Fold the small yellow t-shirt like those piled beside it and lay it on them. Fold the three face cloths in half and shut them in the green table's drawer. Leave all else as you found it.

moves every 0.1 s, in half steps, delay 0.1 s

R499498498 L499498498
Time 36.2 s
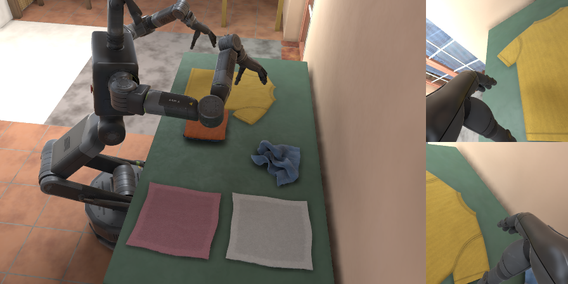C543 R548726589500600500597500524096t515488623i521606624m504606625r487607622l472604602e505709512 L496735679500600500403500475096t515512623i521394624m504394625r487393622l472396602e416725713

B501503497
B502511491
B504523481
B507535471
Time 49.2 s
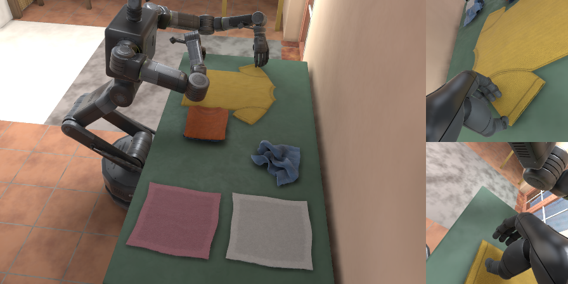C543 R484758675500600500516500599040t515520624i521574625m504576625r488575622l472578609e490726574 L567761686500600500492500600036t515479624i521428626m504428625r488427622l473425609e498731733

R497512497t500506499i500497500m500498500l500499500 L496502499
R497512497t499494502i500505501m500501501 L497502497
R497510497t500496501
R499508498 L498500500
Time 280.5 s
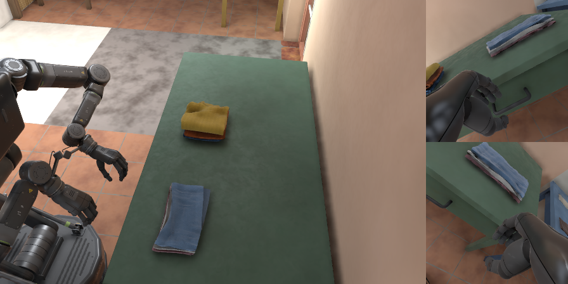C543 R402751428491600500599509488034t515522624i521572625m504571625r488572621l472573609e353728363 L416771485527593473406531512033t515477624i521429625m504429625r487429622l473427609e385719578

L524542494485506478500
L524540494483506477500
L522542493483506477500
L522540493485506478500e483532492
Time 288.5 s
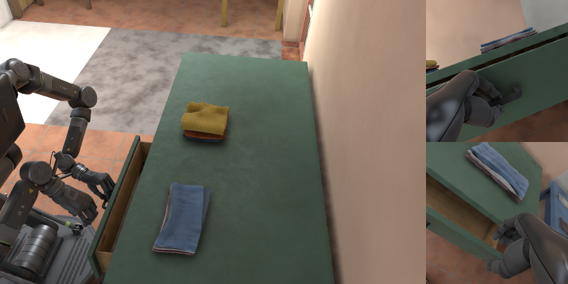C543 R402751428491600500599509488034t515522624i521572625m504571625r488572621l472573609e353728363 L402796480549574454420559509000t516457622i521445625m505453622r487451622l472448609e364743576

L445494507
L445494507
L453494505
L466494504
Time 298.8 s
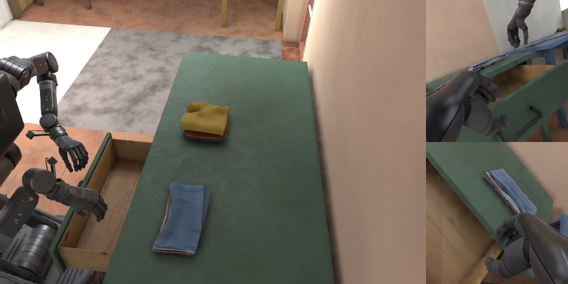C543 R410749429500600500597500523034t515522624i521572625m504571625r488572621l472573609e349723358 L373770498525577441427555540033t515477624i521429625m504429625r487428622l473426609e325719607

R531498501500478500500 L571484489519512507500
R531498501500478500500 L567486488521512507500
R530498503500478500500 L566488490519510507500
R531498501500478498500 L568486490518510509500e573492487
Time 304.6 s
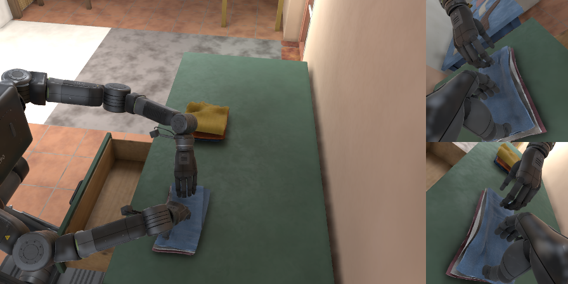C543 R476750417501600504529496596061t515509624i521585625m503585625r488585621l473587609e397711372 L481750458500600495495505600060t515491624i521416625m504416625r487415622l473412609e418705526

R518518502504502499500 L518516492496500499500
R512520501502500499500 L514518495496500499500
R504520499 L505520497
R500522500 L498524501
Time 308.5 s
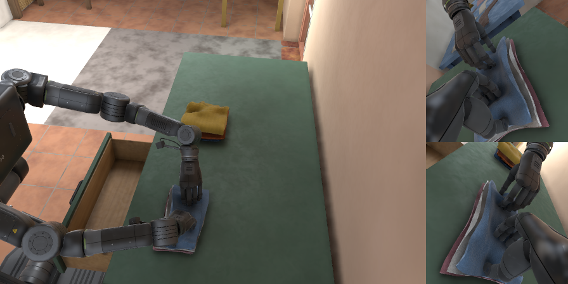C543 R480761418502600507529493595051t515513624i521579625m504579625r488573621l473574609e399713380 L485761456500600493496507600041t515480624i521426625m504423625r487429622l472428609e418709517

R498506501t501515498i500492499m500495499 L498506501t501486498i500509498m500507498
R499506504t502531493i500483497m500490498 L498506500t502470492i499518496m500511497
R499508506t504546484i500474494m500485496r500498500l500499500 L497506497t505456482i499525492m500516495r500503500l500501500
R500506508t504541483i500476493m500484496r500495500l500495500 L497508495t505462483i499523493m500515496r500505500l500503500
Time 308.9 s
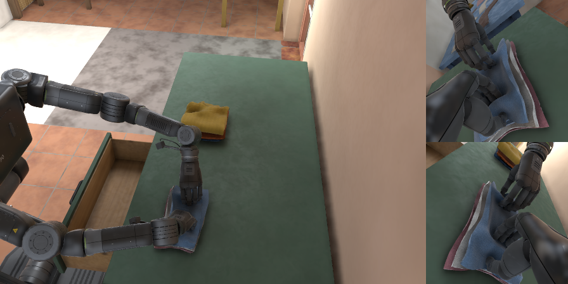C543 R480761419502600507529493595018t516536620i521567624m504572624r488572621l473574609e399713381 L485761455500600493496507600015t516462620i520433624m504430624r487431622l472429609e418709516

R499506506t504528487i499478493m500486497r500493500l500492500 L499508498i500523493m500514497r500507500l500506500
R499504506i499478493m500487498r500493500l500492500 L499506498i500524492m501513497l500506500
R499506506t503524488i499477493m500487497r500493500l500493500 L497506495t504472485i500525491m501514496r500507499l500506500
R501508506t504526486i500476491m500486496r500493500l500494500 L498508493t503470484i499525491m501514496r500507499l500505500
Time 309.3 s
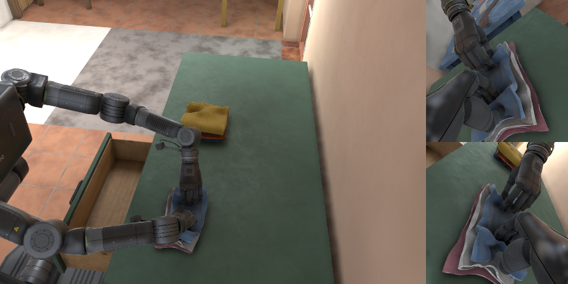C543 R480761420502600507529493595008t516542619i520564624m504566624r488566621l472566609e399712382 L485761454500600492496508600010t517460620i521436625m504434624r487435622l472435609e418709515

R501508506t504527485i499476491m501486496r500494500 L498508493t503470483i498525490m500514495l500504500
R500508508t504529484i499476490m501486495r500494500l500496500 L498508493t503468482i497526490m500514495r500506499l500503500
R500508508i499476490m501486495r500495500l500497500 L499508496m500514495l500503500
R500508508t505531483i500475490m501486495r500495499l500497500 L499506494t504467481i500526489r501505500
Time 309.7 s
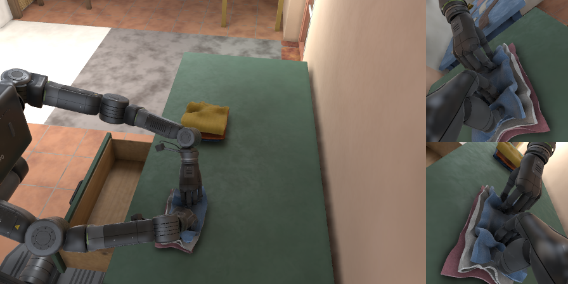C543 R481761421503600507529493595006t517540620i526560625m505563625r487560622l472560609e400712384 L485761453501600493496507600007t518462621i528441625m505439624r487440622l472441609e418708513

R498508508t504532482m500485495r500495499 L498508493t503464480i492523490m500514495r501505500l500503500
R498508510t504534481l500498500 L498508493m500514495r500505500l500503500
Rt506534480i499476489m500486494r500496499l500498500 L498506493i500525489r500504499
Rr500496500l500498500 Lt506464480m501513495r500504499
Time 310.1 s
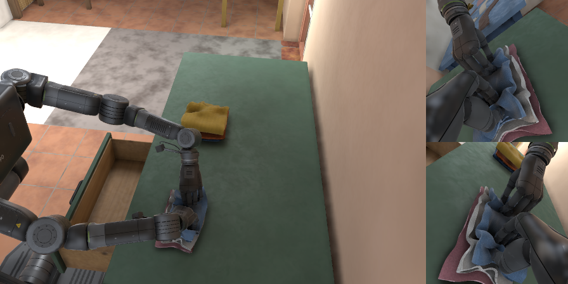C543 R481761422502600507529493595005t514540621i519559625m504560625r487557622l472557609e401711385 L485761452500600493496507600006t515462622i517441625m503441625r487444622l472444609e418708512

Rt506534481i501477490m501486495l500498500 Lt505465482i503524490l501502500
R497508503t505533482m501487495 Lt503467484i499522491m501511495
Rt505532483 Lt502470486i499521492m501511496r500503499
Rt505531484i501478491r501496499l500498500 Lt502472488i501520493m501510496r501504499l500501500
Rt505528486i501480492m501488495 Lt502476490i501518494l500502500
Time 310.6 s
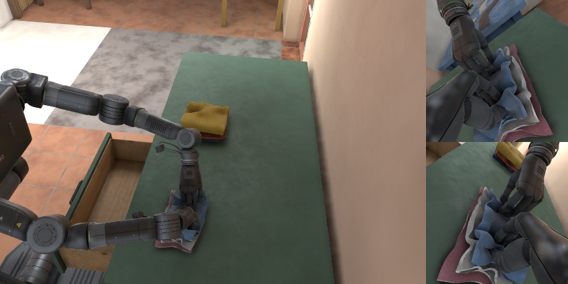C543 R481761423502600507529493595005t515539622i519558625m503560625r487556623l472555609e401711385 L485760452500600493496507600006t517463623i519441626m503442625r487445622l473446609e418708512

Rt505526488i502481493m501489496 Lt501479492i501516495m501508497r501504499
Rt504525489i504483493 Lt499482494i498513495r500504499l500502500
Rt503523490i502483494m501490496 Lt498486496i499511496m501506498
Rt503522491i502484494m501491496r500496499 Lt498489497i500509497m501505498
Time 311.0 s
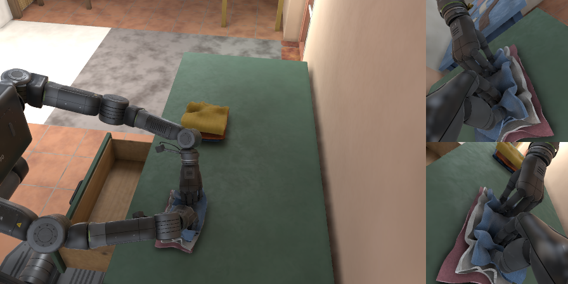C543 R482761423503600507529493595005t516538622i520558625m504559626r487555623l472554609e401711385 L485760451500600493496507600007t518465624i520442626m504443626r487447622l472448609e418708512

R496510499t502520493i500486495m501491497 Lt498492498i500507498m500504499
Rt502519493
Rt501519493l501499500 Lt498492498
R494508501t501516495i499488496m500492497 L497506503t498493498i500506498m501503498
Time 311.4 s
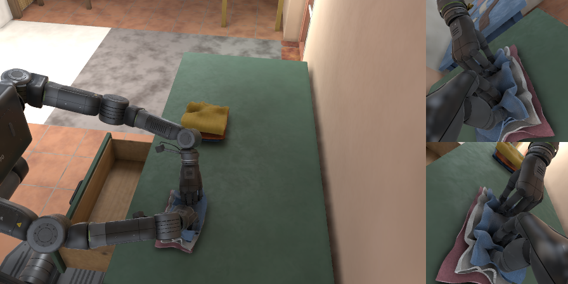C543 R482761423503600507529493595005t516538623i521558626m505559626r487554623l472554609e401711385 L485760451500600493496507600008t518466625i521442626m503443626r487448622l472449609e418708512

R494500499t501515495m500493497 L497500503t498494499m501503499
R494494499t501514495i499489496 L497494503t498495499i500505499
R496488499t500512496i499490496r501496499 L498488501m500503499
R496486501t500511497i499490497 L498484501500498500500
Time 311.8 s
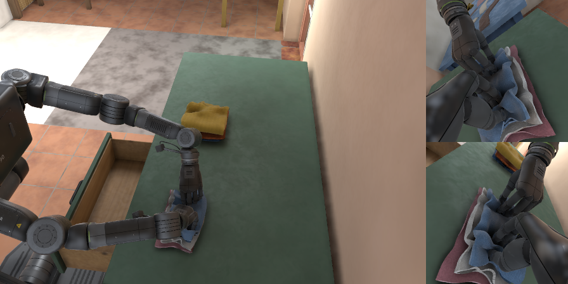C543 R481760423502600507529493595006t516537624i521558626m504559626r487554623l473553609e401711384 L485759451500600493496507600010t517467625i521442627m504443626r487449622l472449609e418707513

R496482501500502500500i499491497m500494498 L497482503r500503500l500501500
R496480499t500511497 L497480503
R496478499t500511497l500499500 L498480501t498494499
R496480499t500509497i500493498 L496482501
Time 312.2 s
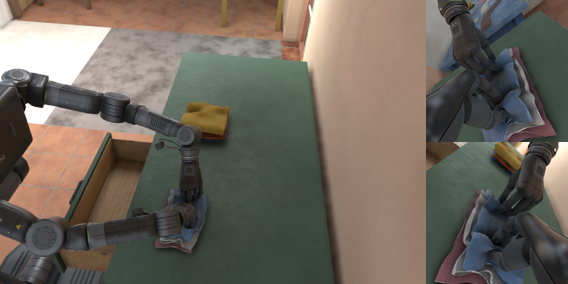C543 R481757423502600506530493595007t516535624i521557626m504558626r487552623l473553609e400711382 L485756452500600493495507600009t516468625i521443627m504444626r487451622l472449609e418706514

Rt500507498i500494498m500496498
R498494501t500506498 Lm500503499
Rt499505499i500495499 L498498500l500501500
Rm500497499
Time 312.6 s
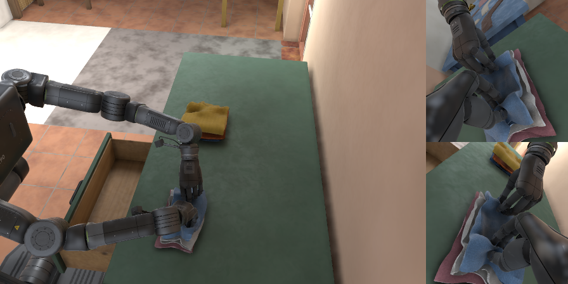C543 R481755423502600506530493595008t516534625i521557626m504557626r487552623l473552609e400710382 L485755452500600493495507600009t516468626i521443627m504444626r487451622l472450609e418706515

Rr500498499
Rr500498499l500499500 Lr501501499
Rt499505499
Rr500498499
Lr500501500
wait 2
Rr501498500
hold
Ri499497499
Rt499505499
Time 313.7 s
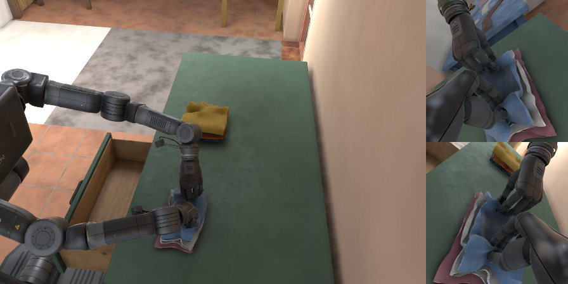C543 R481755423502600506530493595008t516533625i521556626m504556626r487550623l473551609e400710382 L485755452500600493495507600009t516468626i521443627m504445626r488452622l472451609e419706515

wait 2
Rt501517495i500490497m501494498l500499500 L496496501t500482494i499511496m501506498
R496496499t503532486i499482492m501490495 Lt503466486i499519493m501510496
Rt505545474i498474487m501486493 L496496499t505454474i498526487m501514493
R496494499500498500500t506547472i497473486m501485492r500498499 L496496499t506452472i497527486m501515492
R498490500 L496490499
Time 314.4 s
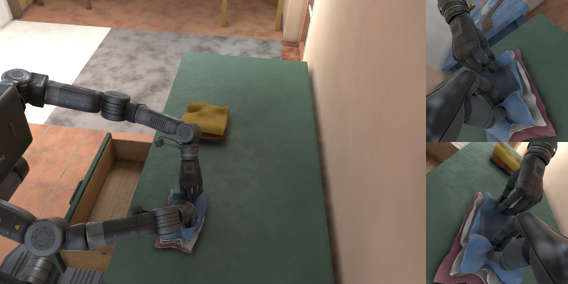C543 R481755422502600506530493595004t516536625i521555626m504556626r487550623l473550609e400710382 L485754452500600493495507600004t516464625i523445626m504445626r487452622l472451609e419706515

R498482501 L498482501i497527486
R498478501m500484492r500497499l500499500 L498476501t505455472i497528486
R496476499 L498474501
R496476499 L496476501
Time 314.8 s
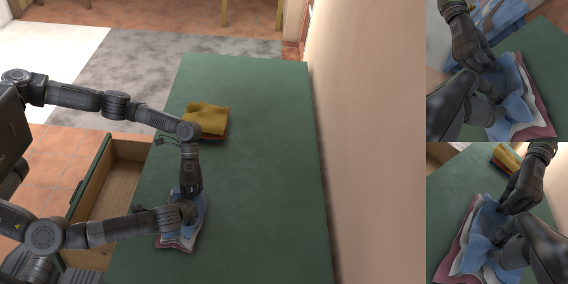C543 R481752423502600507529493595004t517537624i522555626m506556626r487550623l473550609e401709382 L485752452500600493495507600003t517463625i522445626m509445626r488452622l472451609e419705515

R496476499 L496476501i497528485
R498476500 L498476501
R498476500 L498476501
R498480501 L498482501
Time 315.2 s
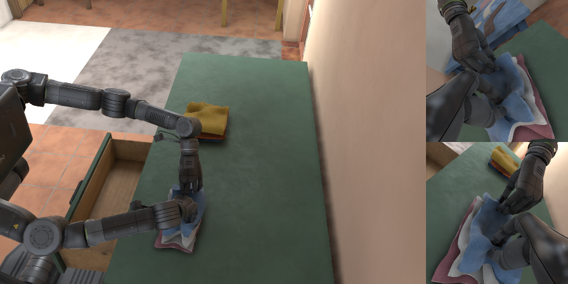C543 R481747422502600507529493595004t517537624i522555626m507556626r487549623l473549609e401707381 L485747452500600493495507600003t517463625i522445626m509445626r488452622l472451609e419703516

hold
L498494500
R496498499
hold
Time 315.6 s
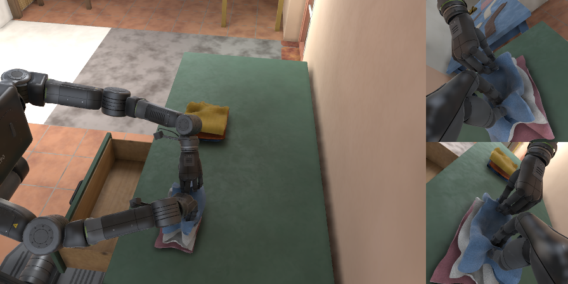C543 R481746422502600507529493595004t517537624i522555626m507556626r487549623l473549609e401706381 L485745452500600493495507600003t517463625i522445626m509445626r488452622l472451609e419702516

L496498501
hold
hold
hold
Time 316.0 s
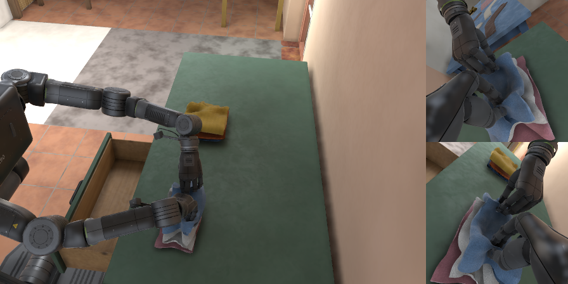C543 R481746422502600507529493595004t517537624i522555626m507556626r487549623l473549609e401706381 L485745452500600493495507600003t517463625i522445626m509445626r488452622l472451609e419702516

hold
R498510501 L498512501
R498524501502500500500 L498526501498502500500
R496534501 L498534501
R496534499502502499500 L498532500
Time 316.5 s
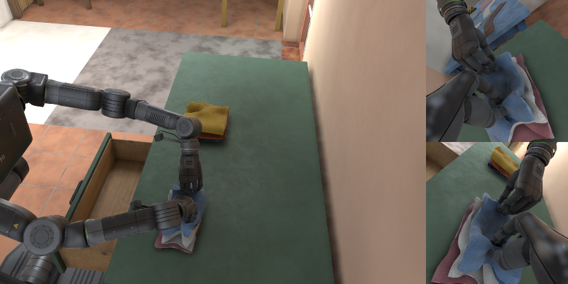C543 R481749422501600507529493595004t517537624i522555626m507556626r487549623l473549609e401707382 L485749452500600492496508600003t517463625i522445626m509445626r488452622l472451609e419704516

R496532499 L496532499499500498500
R496530499 L496532501
R498522501502500499500 L497524503498500500500
R497516503 L498518501r500501500
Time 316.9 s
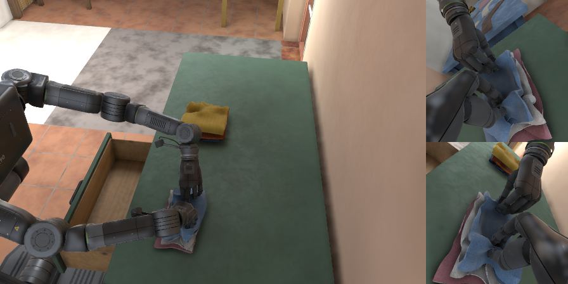C543 R481756422502600509530491595004t517537624i522555626m507556626r487549623l473549609e400711382 L485756452501600491496509600003t518463624i522445626m509445626r488452622l472451609e418708515

R498512501 L498512500498500500500
R498512500 L498512500
R498514500502500500500 L498512501
R498512501 L498514501498500500500
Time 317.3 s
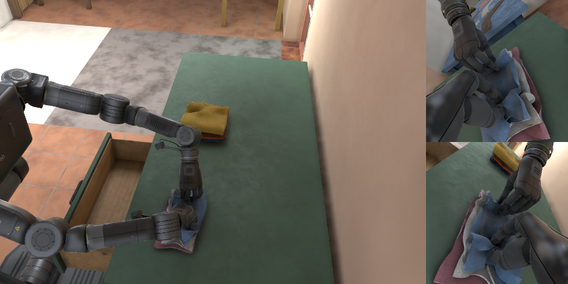C543 R481758422503600509530490595004t517537624i522555626m507556626r487549623l473549609e400712383 L485758452501600490496510599002t518463624i522445626m509445626r488453622l472451609e418708514

R498510501
hold
hold
hold
R496508499500498500500t505544474 L497512503501498502500t504456473
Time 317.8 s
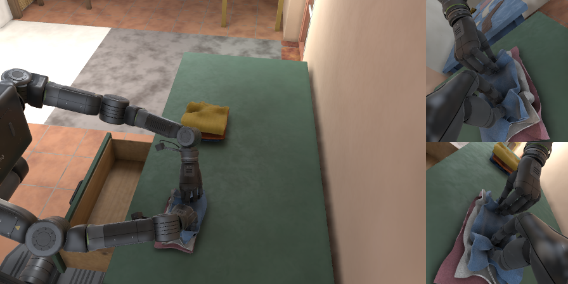C543 R481759423503599510530490595003t517537624i522555626m507556626r487549622l473549609e400712384 L485759451501599489496511599002t518463624i522445626m509445626r488453622l472451609e418709514

R497512497t503534482i498482491m498490494r500505500l498506501 L497516505t502466482i498518491m496509494r499493501l498495501
R497512497t499505497i499505499m497509499r498521502l496520503 L496516507t499495497i500493500m495490500r499478502l497480503
R495510495500500500500t497477501i497525500m498523499r500533500l499533501 L496514509t497524501i498477500m496474500r499469502l500467501
R493508494t496469501i494528500m499527500r500530499l501528499 L496510509t497532501i496473499m498479499r501472500l501472499
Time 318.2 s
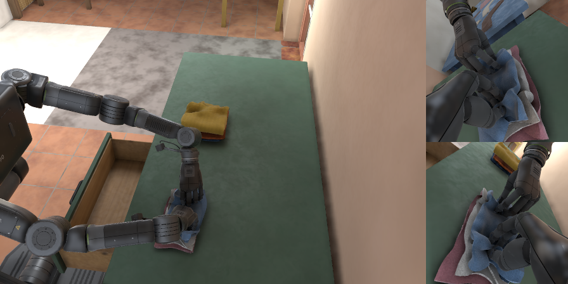C543 R481760422503599510529489595007t518538623i526559626m505561626r486561624l469561612e400712384 L485760452501599490495510599007t517461623i525440627m505438626r487441623l469438612e418709514

R496506493t498466500i496527498m499524499r503521497 L496506509t498536500i496474497m499479498r502480497l502484498
R496502493t499472497i496520497m499517498r503513497l502509498 L496504507t499529498i497481497m499483498r502483496l502492498
R494504490t500479496i496514497r502505498 L496504507t500520497i497487497m499486498r501487497
R494504490t500485497m500506499r500499500 L497500505m499490499r500495499l501497499
